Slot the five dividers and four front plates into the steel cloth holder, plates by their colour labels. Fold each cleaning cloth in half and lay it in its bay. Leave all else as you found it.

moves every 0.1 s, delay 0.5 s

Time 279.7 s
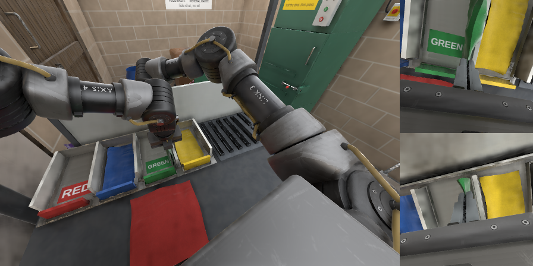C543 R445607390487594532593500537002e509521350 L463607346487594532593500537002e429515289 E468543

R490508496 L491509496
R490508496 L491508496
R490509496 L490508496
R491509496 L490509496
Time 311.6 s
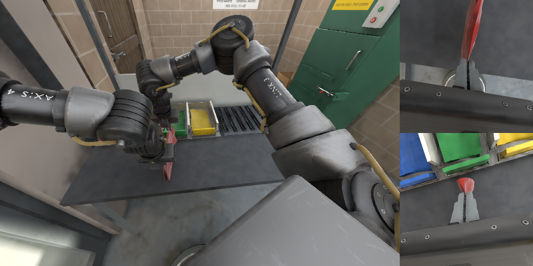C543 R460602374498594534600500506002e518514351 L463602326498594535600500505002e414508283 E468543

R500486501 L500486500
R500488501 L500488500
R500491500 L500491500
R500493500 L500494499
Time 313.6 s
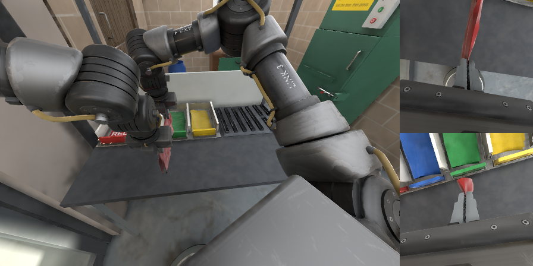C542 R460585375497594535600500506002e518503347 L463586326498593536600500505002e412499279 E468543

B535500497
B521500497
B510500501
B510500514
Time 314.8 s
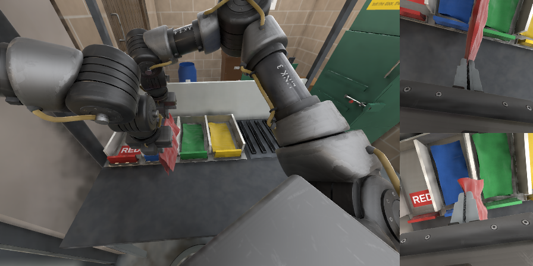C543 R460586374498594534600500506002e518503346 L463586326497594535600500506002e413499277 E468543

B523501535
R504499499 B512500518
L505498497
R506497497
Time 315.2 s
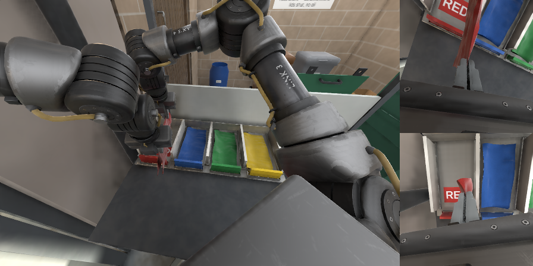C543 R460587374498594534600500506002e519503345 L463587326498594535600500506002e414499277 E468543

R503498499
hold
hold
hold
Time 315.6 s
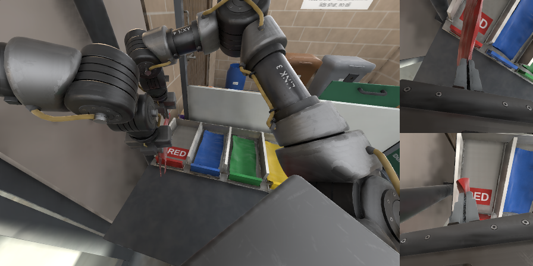C543 R460587374498594534600500506002e520503345 L463587326498594535600500506002e414499276 E468543

hold
hold
hold
hold
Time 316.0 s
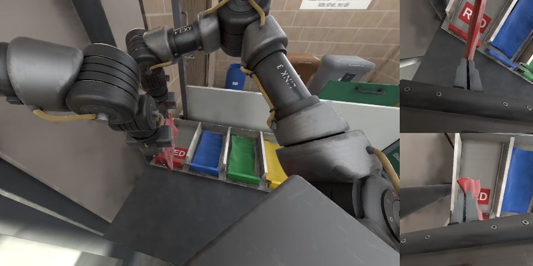C543 R460587374498594534600500507002e520503345 L463587326498594535600500506002e414499277 E468543

hold
hold
R503500502500501500500 L502500502500501500500
R506500504500502499500 L503500504500502499500
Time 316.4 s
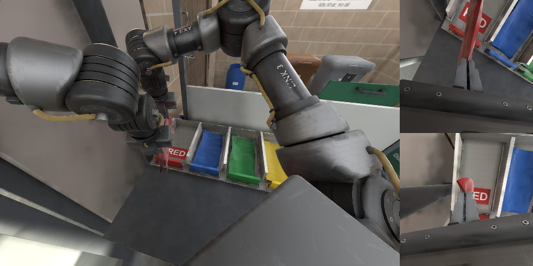C543 R460586374498594534600500507002e519503346 L463586326498594535600500506002e413499277 E468543

R509500508500502498500 L504500508499502498500
R511501512500503498500 L505500511499503498500
R514501515500505497500 L507500514500505497500
R518501517500506497500 L508500517500506497500
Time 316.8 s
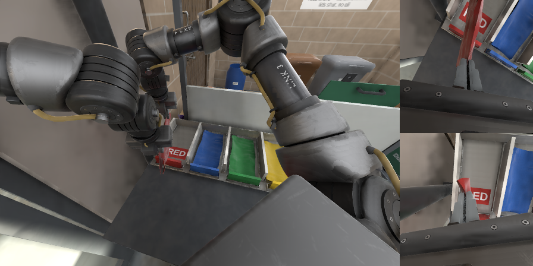C543 R460586375498594534600500506002e520503346 L463587326498594535600500506002e414499277 E468543

R520501518500506497500e503497499 L509500518500506497500
R520501519500506496500e501495497 L510501519500506496500
R520500518500506496500e499497498 L510501519499506496500
R520500518500506496500 L508500519499506496500
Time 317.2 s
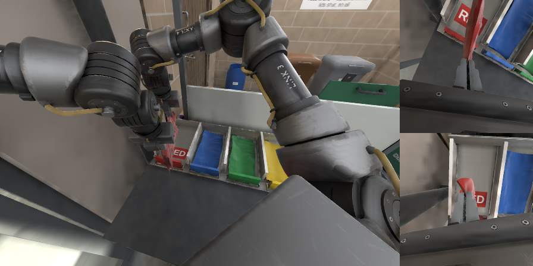C543 R465587379503594534600497501002e521504346 L466587331503594534600497501002e413501278 E468543

R520501519500506496500 L509500519500506496500
R520501519500506496500 L510501520500506496500
R520501518500507496500 L510502520500507496500
R520502517500507496500 L509503519500507496500
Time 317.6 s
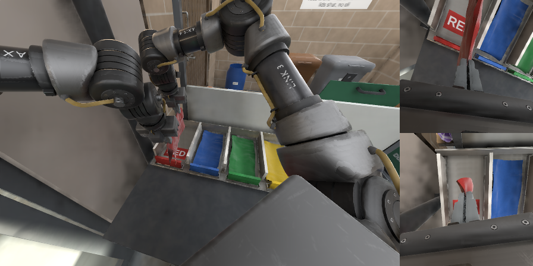C543 R474587387511594533599492492002e521503346 L470587339510594532599492492002e414505281 E468543

R518506516500506496500 L508507517500506496500
R516511514500505496500 L507511516500505497500
R511517510 L505517511500503498500
R506521506500502499500 L503521506
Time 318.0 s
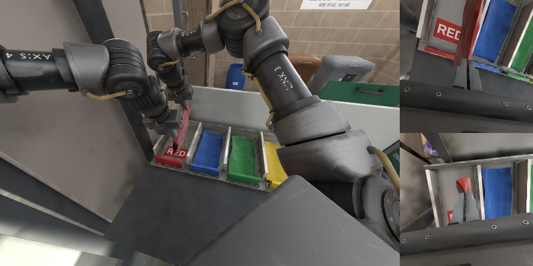C543 R482588395519593531598486483002e521505347 L474587347519593530598486483002e417509284 E468543

R502523502500501499500 L502523502500500499500
R500522500 L500522500500500499500
R499519499 L499519499
R499516499 L500516499500500499500
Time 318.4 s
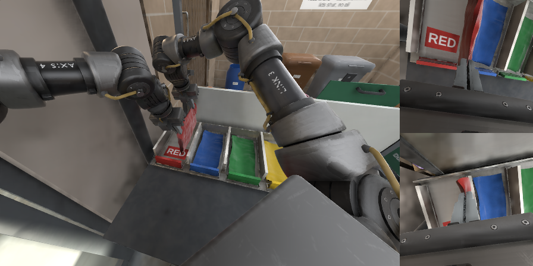C543 R489592401525592529595482476002e520509349 L477592354525593528595482476002e419515287 E468543

R500511500500500499500 L501511499
R501507500 L500508499
R500504499
hold
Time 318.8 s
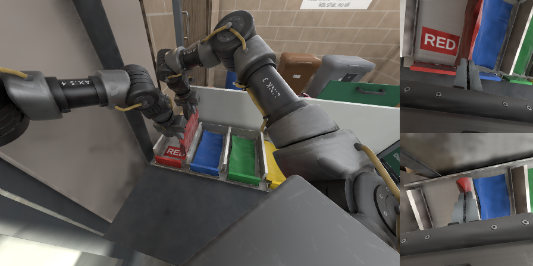C543 R489602401526592529595481475002e520515352 L477602355526592528595481476002e419521290 E468543

hold
hold
hold
L500500500
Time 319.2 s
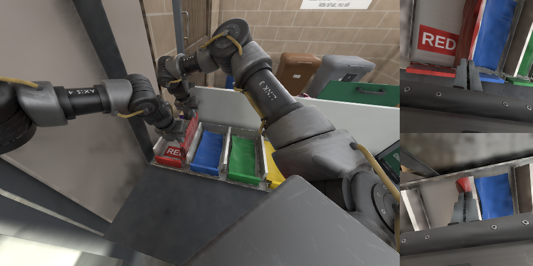C543 R489605401527592528595480475002e519518353 L477605354526592528595480476002e418524290 E468543

hold
hold
hold
hold
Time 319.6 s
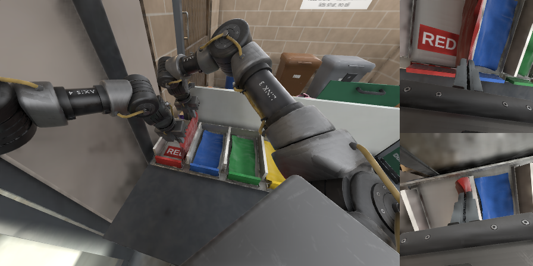C543 R489605401527592529595480475002e519518353 L477605354526592528595480476002e418524290 E468543

hold
hold
hold
hold
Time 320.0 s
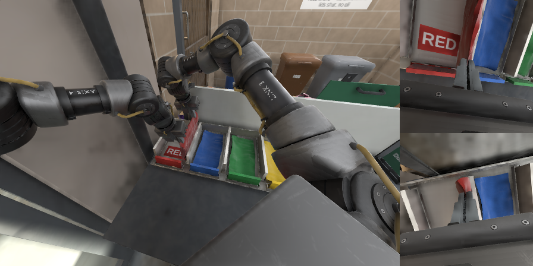C543 R489605401527592529595480475002e519518353 L477605355526592528595480476002e418524291 E468543

hold
hold
hold
hold
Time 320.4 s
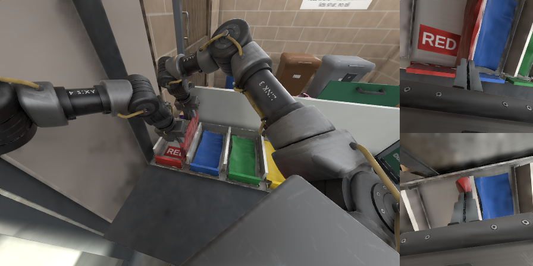C543 R489605401527592529595480475002e519518353 L477605355526592528595480476002e418524291 E468543

R500501500 L500502500
R500504500 L499504500
R499508501500500501500 L498508500501501500500
R498510501 L498510500
R496511501500500501500 L497511501500500501500
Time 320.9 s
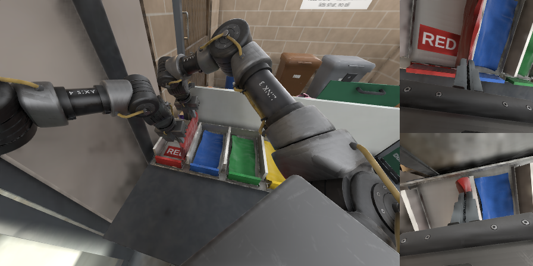C543 R489605401527592529595480475002e519518353 L477605355526592528595480476002e418524291 E468543

R494511501501500502500 L495511501500500502500
R493510502501500502500 L493510501501500502500
R492509502501500503500 L491509502501500502500
R490508502501500503500 L489509502501500503500
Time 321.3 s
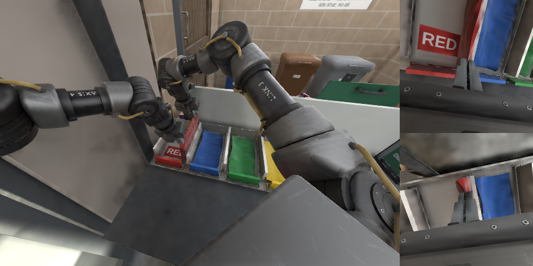C543 R489608401526592528595481475002e519519353 L477608355526592529595481475002e417526291 E468543

R490508502501500503500 L490509502501500503500
R490508502501500503500 L491508502501500503500
R490508502501500503500 L490508502501500503500
R490509502501500503500 L490509502501500503500
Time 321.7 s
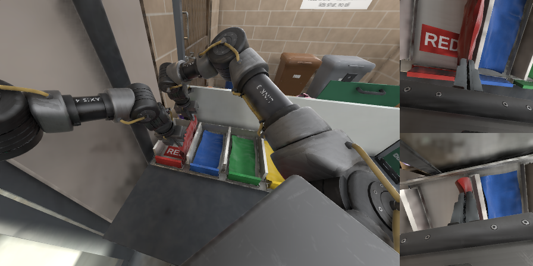C543 R486612402524593529595483475002e518523354 L474612355524592529595483475002e417528292 E468543

R490509503501500503500 L490509502501500503500
R490509503501500503500 L491509502500500503500
R491509502501500503500 L491509502500500503500
R492509502501500503500e500511503 L491509502501501503500
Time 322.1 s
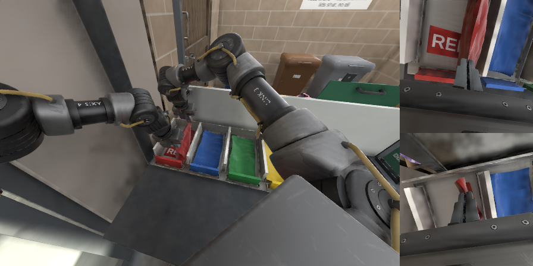C543 R482616403520593530596488475002e516525355 L470616356520593531596488475002e417529292 E468543

R491509502501500503500e500512503 L491509502501501503500
R491509502501500503500e500512503 L491509502501500503500
R491509502501500503500 L491509502501500503500
R491509502501500503500 L491509502501500503500
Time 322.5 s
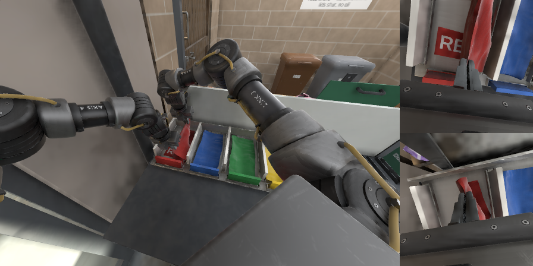C543 R478620404516594531596492475002e515529355 L466620357516594531596492475002e417531292 E468543

R491509502500500503500 L491509502501500503500
R491509502501500503500 L491509502501500503500e503502501
R491510502501500503500 L491509502500500503500
R490510502501500503500e499512501 L491510502500500503500
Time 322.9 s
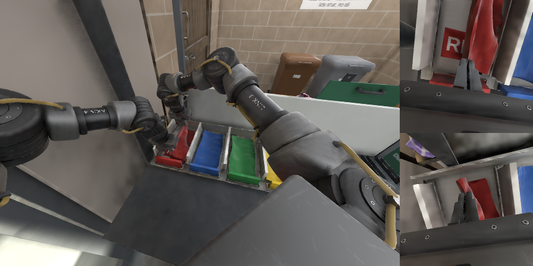C543 R474624405512594533597497475002e515534356 L462624358512594533597496474002e417533293 E468543

R491509503501500503500e501513502 L492510502501500503500
R492510502501500503500 L492510502501500503500
R492509502501500503500 L492509502501500503500e499508501
R492509501501500503500 L492508502501500503500e498510501
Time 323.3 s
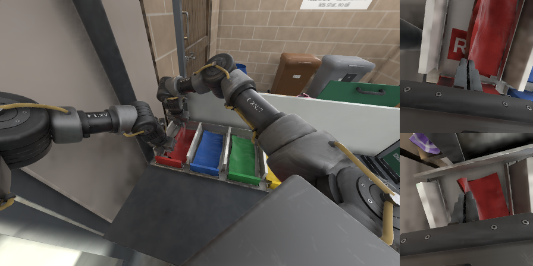C543 R471628406508594533597501475002e514537356 L458628360508594534597501475002e418535293 E468543

R492508502501500503500 L492508502501500503500e498511501
R493506502 L494506501e499508501
R496504501500500502500 L496504501500500502500
L498502500
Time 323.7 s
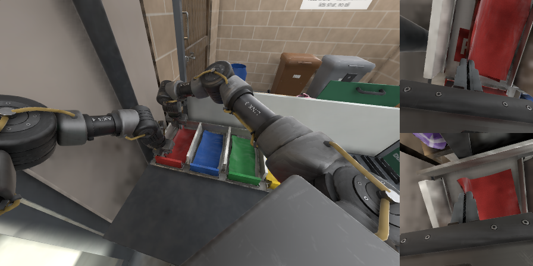C543 R467632407504594534597505475002e513542357 L455632361504594535597505475002e418538294 E468543

hold
R500500500
hold
hold
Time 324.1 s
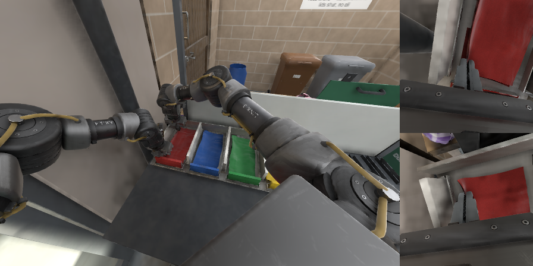C543 R464635408501594535596508475002e512545356 L452635361501593535596508475002e418541294 E468543

hold
hold
hold
hold
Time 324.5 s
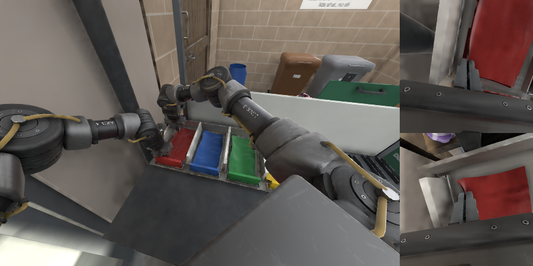C543 R463635408500594535596510475002e512545357 L451635361500594535596509475002e418541294 E468543

hold
R500500500500500497500 L500500500500500497500
R500500500499500495500 L500500500499500495500
R499500500498500494500 L499500500499500494500
R500500500499500494512 L499500500499500494512
hold
R500500499500500499500
